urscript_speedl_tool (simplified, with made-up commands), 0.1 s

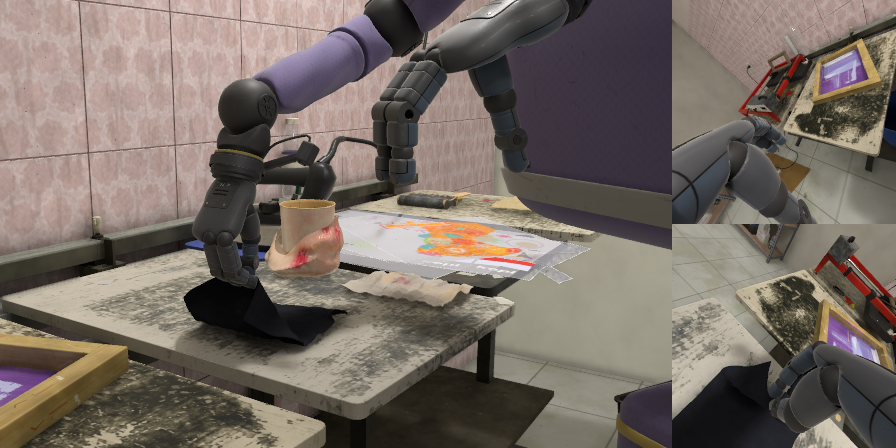R -110 220 814, 14 96 25, -46 29 -84, 0, tips 17 29 105, 26 38 106, 7 38 106. L 86 48 494, 0 100 0, 90 0 43, 83, tips 17 11 104, 26 -92 107, 7 -92 107. Camera 299, 0 19 98, 100 0 0

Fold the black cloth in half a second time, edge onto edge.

right: speedl(in_tool([0.000, 0.000, 0.000, 0.00, 0.00, 0.00]), a=5)
right: rq_move(255)
right: set_thumb([0.000, 0.000, 0.000])
right: set_index([0.000, 0.000, 0.000])
right: set_middle([0.000, 0.000, 0.000])
left: speedl(in_tool([0.000, 0.000, 0.000, 0.00, 0.00, 0.00]), a=5)
left: rq_move(0)
left: set_thumb([0.000, 0.000, 0.000])
left: set_index([0.000, 0.000, 0.000])
left: set_middle([0.000, 0.000, 0.000])
